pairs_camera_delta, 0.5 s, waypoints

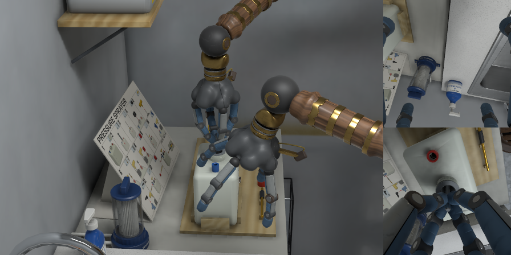R 69 27 1782, 3 89 45, 30 42 -85, 2, tips 0 -11 179, 13 0 180, 1 11 179, -9 0 180. L 99 147 1503, -31 77 56, 67 59 -45, 195, tips 0 110 179, 110 0 179, 0 -110 179, -110 0 179. Base. Camera 1084, -3 -89 -45

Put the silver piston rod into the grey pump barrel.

R: position x=-1 y=-18 z=-9 rotation rx=+0.3 ry=+0.2 rz=+0.1 grip=+11 thumb thumb_x=+0 thumb_y=-7 thumb_z=-1 index index_x=+7 index_y=+0 index_z=+0 middle middle_x=+0 middle_y=+7 middle_z=-1 ring ring_x=-9 ring_y=+0 ring_z=-1 | L: position x=+1 y=+0 z=+0 rotation rx=+0.1 ry=-0.5 rz=-0.3 index index_x=+0 index_y=+0 index_z=+0 ring ring_x=+0 ring_y=+0 ring_z=+0 | base forward=+0 left=+0 turn_left=+0.0
